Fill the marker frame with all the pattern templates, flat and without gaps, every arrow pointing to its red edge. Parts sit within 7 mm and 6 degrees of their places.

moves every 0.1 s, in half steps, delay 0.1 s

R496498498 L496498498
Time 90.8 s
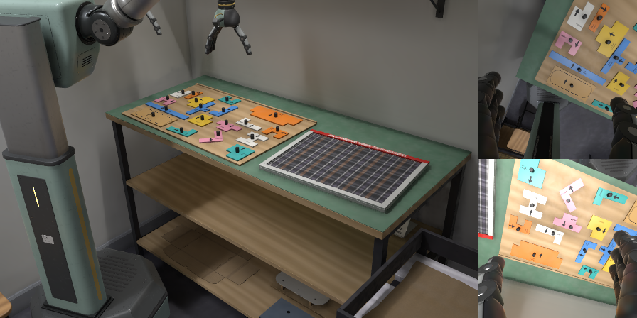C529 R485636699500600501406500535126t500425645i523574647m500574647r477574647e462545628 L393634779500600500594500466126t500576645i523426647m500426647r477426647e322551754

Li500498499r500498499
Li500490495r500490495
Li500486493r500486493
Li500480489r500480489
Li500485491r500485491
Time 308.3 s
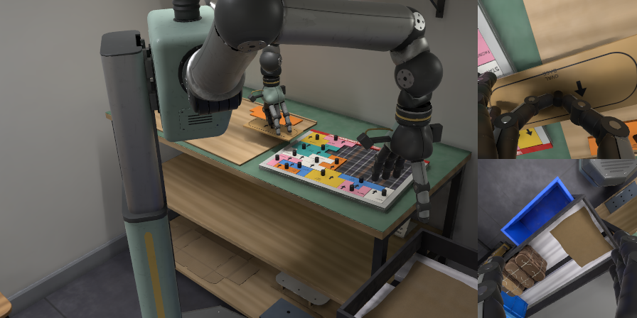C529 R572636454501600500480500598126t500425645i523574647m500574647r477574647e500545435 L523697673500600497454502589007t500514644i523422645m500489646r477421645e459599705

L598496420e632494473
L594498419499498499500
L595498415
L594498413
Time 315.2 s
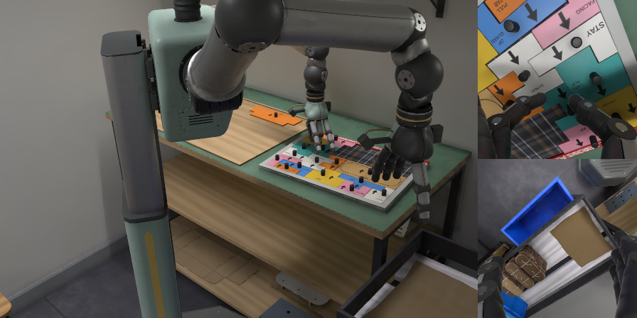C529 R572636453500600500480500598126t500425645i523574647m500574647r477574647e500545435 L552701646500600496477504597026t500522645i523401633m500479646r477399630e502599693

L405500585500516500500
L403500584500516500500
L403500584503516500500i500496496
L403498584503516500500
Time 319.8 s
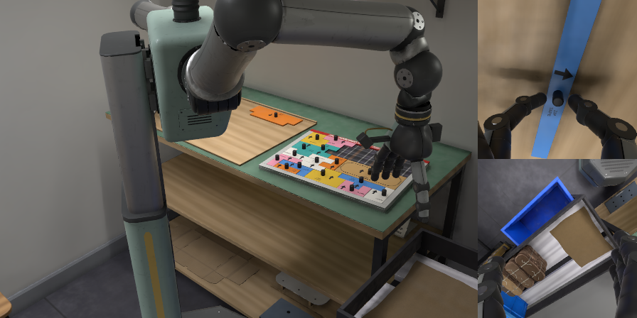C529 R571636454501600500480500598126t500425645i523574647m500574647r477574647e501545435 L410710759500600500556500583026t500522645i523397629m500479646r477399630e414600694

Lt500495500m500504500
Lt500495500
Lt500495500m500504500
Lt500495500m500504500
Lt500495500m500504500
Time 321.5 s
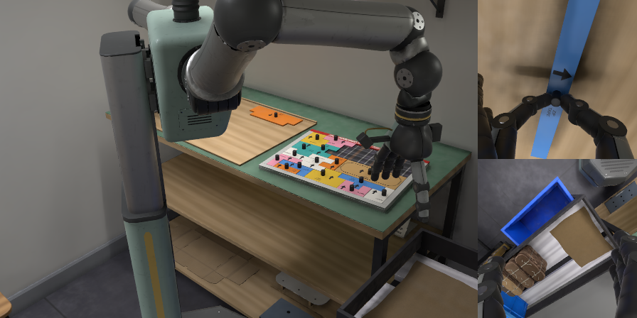C529 R571636454501600500480500598126t500425645i523574647m500574647r477574647e501545435 L410705759500600500556500583007t500512644i523412640m500487646r477412640e412597693

L499462499i500507504
L499476499
Lr500502501
Li500503501r500504502
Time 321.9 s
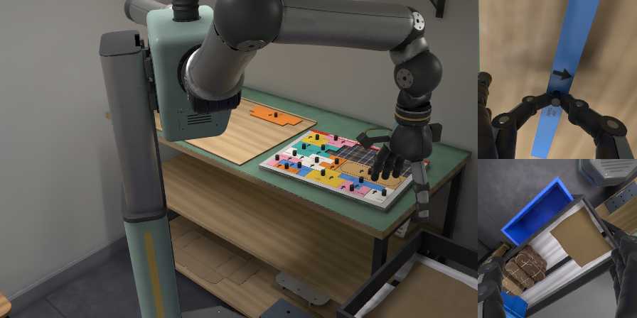C529 R571636454501600500480500598126t500425645i523574647m500574647r477574647e501545435 L410699759500600500556500583007t500512644i523418643m500487646r477411640e410594691

hold
L502498496i500502501r500504502
L512492489i500502501r500504502
L525486479
L546488464r500504502
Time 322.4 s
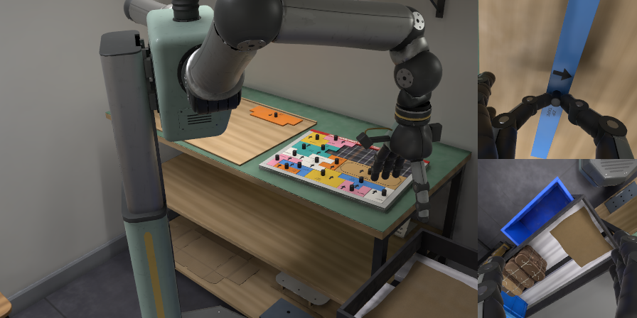C529 R571635454501600500480500598126t500425645i523574647m500574647r477574647e501545435 L411699758500600500556500583007t500512644i523421645m500487646r477417643e409593691

L568494449
L586498434500498500500
L599498425e476504481
L605498422r500502501e486512488
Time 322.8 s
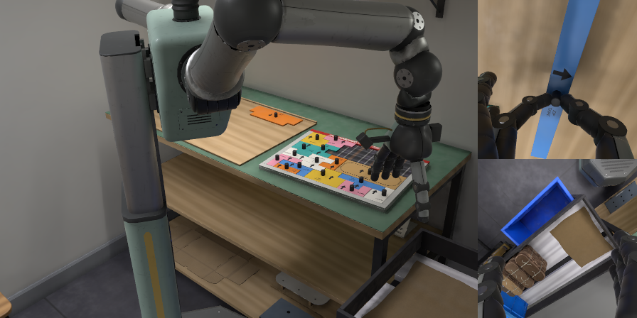C529 R571635454501600500480500598126t500425645i523574647m500574647r477574647e501545435 L425698748499600500555500583007t500512644i523422645m500487646r477420644e404591686

L602498425497498500500e497512500
L604498423
L604498423
L601498423
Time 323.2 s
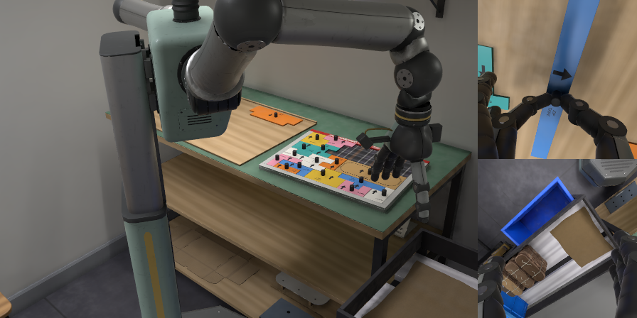C529 R571636454501600500480500598126t500425645i523574647m500574647r477574647e501545435 L448697732499600500554501584007t500512644i523422645m500487646r477421645e403593686

L601498423499498499500e535518525
L602498422497498500500
L601498423
L602498422497498500500
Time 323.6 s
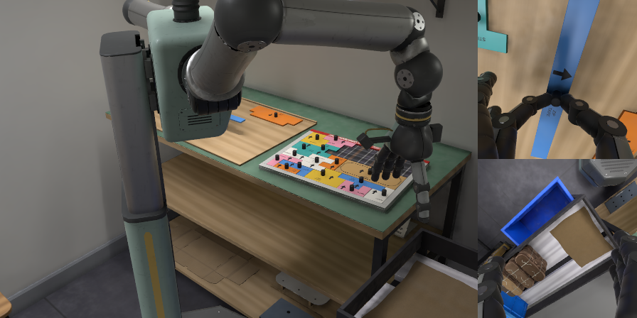C529 R572636454501600500480500598126t500425645i523574647m500574647r477574647e501545435 L471697715498600500554501584007t500512644i523422645m500487646r477422645e410596692

L601498423
L599498425
L601498423
L599498425497498500500
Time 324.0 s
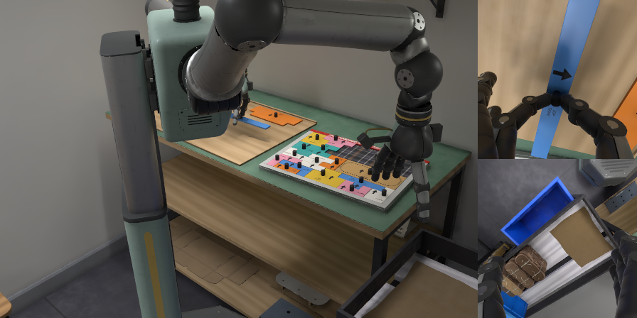C529 R572636454501600500480500598126t500425645i523574647m500574647r477574647e501545435 L494698699498600499553502585007t500512644i523422645m500487646r477422645e429597701

L601498423t500480490m500534480
L601498423
L601498426e634500505
L602498425499498501500e633498492
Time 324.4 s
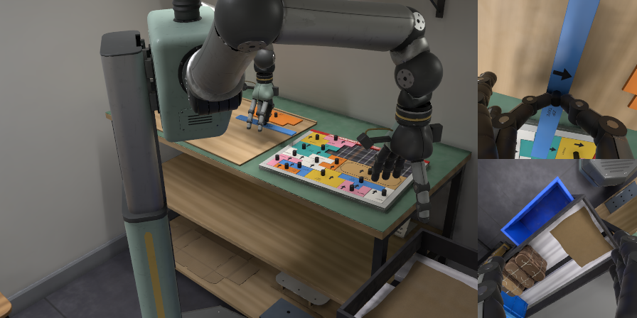C529 R572636454501600500480500598126t500425645i523574647m500574647r477574647e500545435 L517698682498600498552503585007t500512644i523422645m500487646r477422645e454599705

L601496426e631504480
L599498422e631508469
L601498426e623504460
L599498427499498499500e617504452
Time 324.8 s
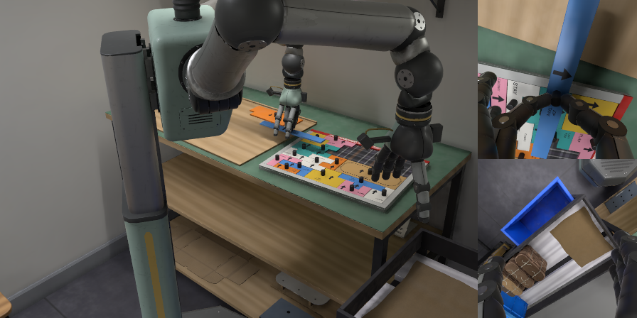C529 R572636453501600500480500598126t500425645i523574647m500574647r477574647e500545435 L540697666497600498551504586007t500512644i523422645m500487646r477422645e484600701

L598498426e615500443
L598498426e610486433
L601496429e605486425
L595496432500498500500e592498420
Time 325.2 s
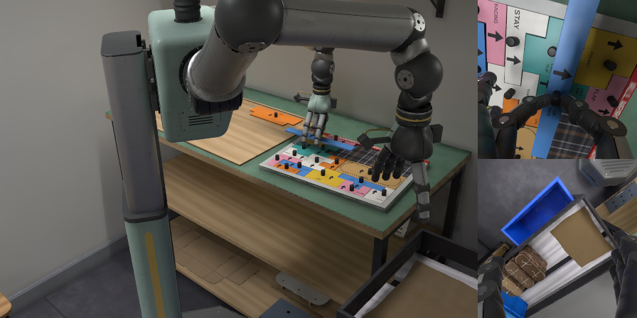C529 R572636453501600500480500598126t500425645i523574647m500574647r477574647e500545435 L563698649497600497550504586007t500512644i523422645m500487646r477422645e509599689

L585500436e584492417
L575498445e570488422
L565496455e555494431
L552500464
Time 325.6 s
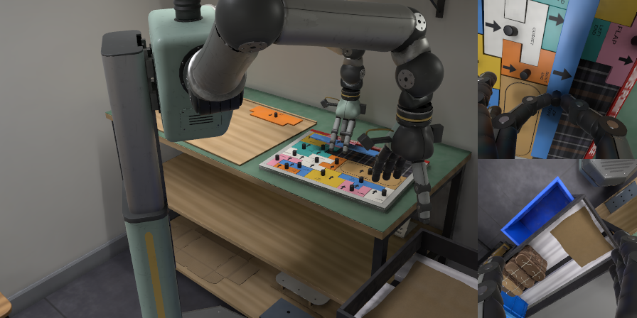C529 R572636453501600500480500598126t500425645i523574647m500574647r477574647e500545435 L582697635496600497549505587007t500512644i523422645m500487646r477422645e527596672

L540502473
L523510484
L513520490
L504526496
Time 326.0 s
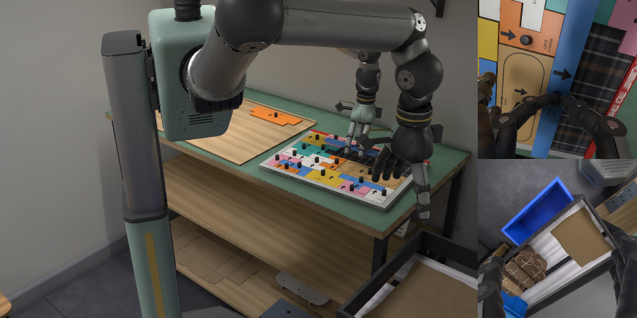C529 R572636453501600500480500598126t500425645i523574647m500574647r477574647e500545435 L592699628496600497549505587007t500512644i523422645m500487646r477422645e534598661

L500526500
L497524503
L497522503
L497512500
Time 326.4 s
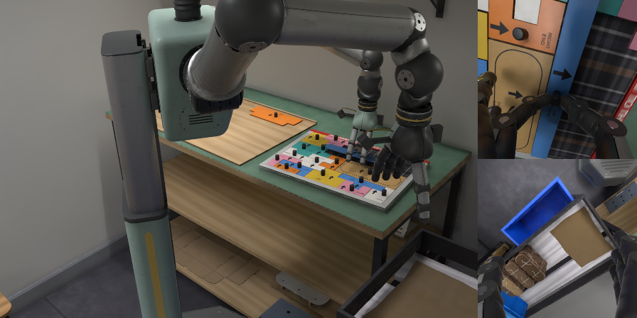C529 R572636453501600500480500598126t500425645i523574647m500574647r477574647e500545435 L593705627496600497549505587007t500512644i523422645m500487646r477422645e535602659

hold
hold
L497498503
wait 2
L496498504
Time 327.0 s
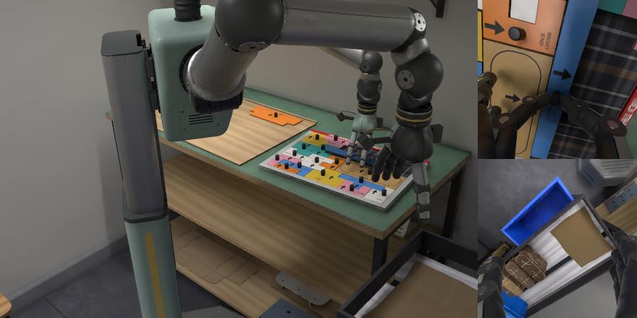C529 R572636453501600500480500598126t500425645i523574647m500574647r477574647e500545435 L593707627497600497549505587007t500512644i523422645m500487646r477422645e535603659

hold
hold
hold
L497500500
L497502500499500501500
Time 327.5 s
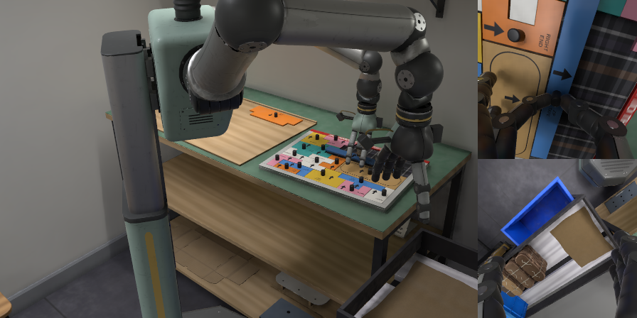C529 R572636453500600500480500598126t500425645i523574647m500574647r477574647e500545435 L593707628497600497549505587007t500512644i523422645m500487646r477422645e535603659

L497504500
L499506501
L499506501
L496506501
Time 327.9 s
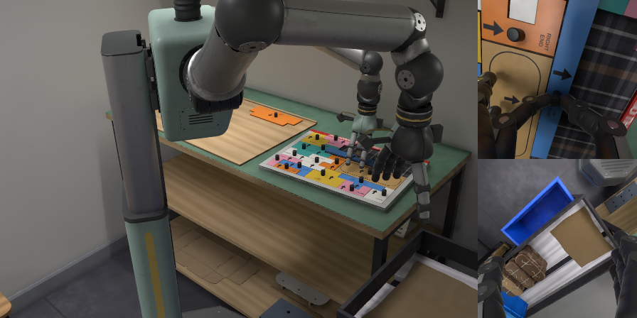C529 R572636453500600500480500598126t500425645i523574647m500574647r477574647e500545435 L593708628496600496549505587007t500512644i523422645m500487646r477422645e535603658

hold
L494502503
L496502501
L496502501
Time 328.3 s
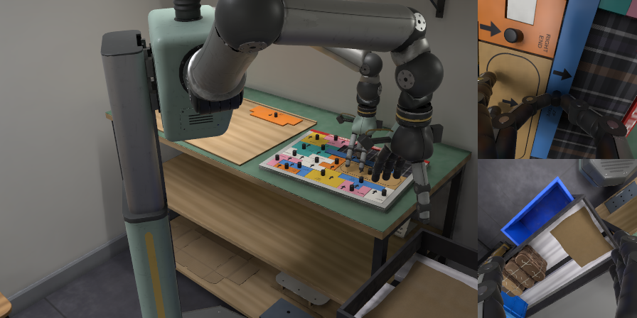C529 R572636453500600500480500598126t500425645i523574647m500574647r477574647e500545435 L592709628496600496549506587007t500512644i523422645m500487646r477422645e535604658

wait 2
Lt500485493m500527485
Lt500495498m500510496
Lt500501500m500500501
Lm500499500
Lt500501500
Lm500500499
Lt500503499m500498499
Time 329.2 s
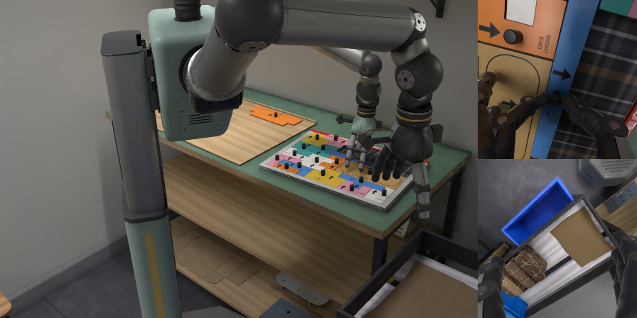C529 R572636453500600500480500598126t500425645i523574647m500574647r477574647e500545435 L592709628496600496549506587012t500514645i523422645m500484647r477422645e535604658

Lt500508500i500492496m500494500r500492496
Lt500509500i500486492m500493500r500486492
Lt500506500i500481488m500496500r500486492
L497494500t500503500i500487491m500499500r500487491
L497472500i500489492m500501500r500489492
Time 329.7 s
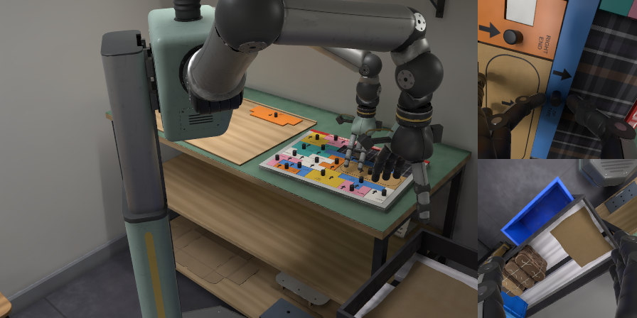C529 R572636453500600500480500598126t500425645i523574647m500574647r477574647e500545435 L592710628496600496549506587025t500521644i523410639m500479646r477410639e535604658

L496450504500498500500i500493494r500491492
L490456515500494500500i500495496
L480474528500486500500
L462488550500474500500i500498499r500496496
